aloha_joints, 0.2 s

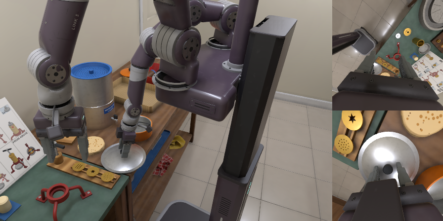R joints -51 80 38 52 0 -3 0, 326 136 806, 15 18 -97, 77 -63 0, 49. L joints 72 15 31 108 0 27 -125, 166 507 1149, 0 0 -100, 80 60 1, 66. Torso joints 935. Base. Camera -257 784 1579, 42 -73 -54, -85 -52 3
[1.250, 0.254, 0.538, 1.879, 0.005, 0.463, -2.186, 0.70, -0.882, 1.390, 0.658, 0.906, -0.003, -0.051, 0.001, 0.53, 0.935, 0.000, 0.000, 0.000]

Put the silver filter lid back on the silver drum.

[1.250, 0.254, 0.538, 1.879, 0.005, 0.463, -2.186, 0.70, -0.881, 1.399, 0.658, 0.900, 0.010, -0.062, -0.012, 0.24, 0.935, 0.000, 0.000, 0.000]
